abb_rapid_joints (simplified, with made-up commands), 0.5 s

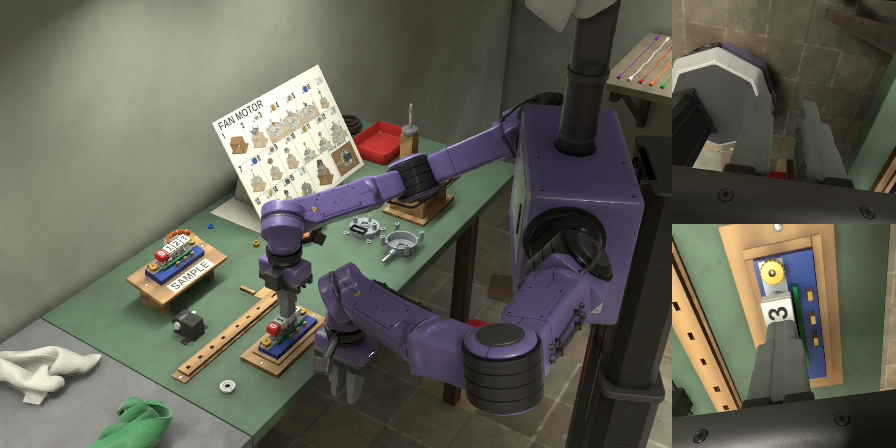R joints 60 -1 120 62 7 123 125, 551 34 895, 0 0 -100, -90 44 0, 0. L joints 124 71 45 127 -64 -87 -39, 397 281 940, 0 0 -100, 90 -44 0, 22. Torso joints 783. Base. Camera 256 1236 1916, 13 -82 -55, -99 -15 -1
T_ROB_R: MoveAbsJ [60.4,-1.1,119.7,62.2,6.7,123.3,125.2], v10, fine, tool0;
T_ROB_R: g_MoveTo 0.0;
T_ROB_L: MoveAbsJ [123.7,71.4,44.7,127.3,-64.2,-87.2,-38.8], v10, fine, tool0;
T_ROB_L: g_MoveTo 21.5;
Set_torso [783.5];
Set_base [0.0,0.0,0.0];

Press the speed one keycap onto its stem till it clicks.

T_ROB_R: MoveAbsJ [61.8,-6.0,120.4,54.8,6.9,120.0,125.2], v60, fine, tool0;
T_ROB_L: MoveAbsJ [123.6,71.1,44.8,127.2,-64.1,-87.2,-38.6], v10, fine, tool0;
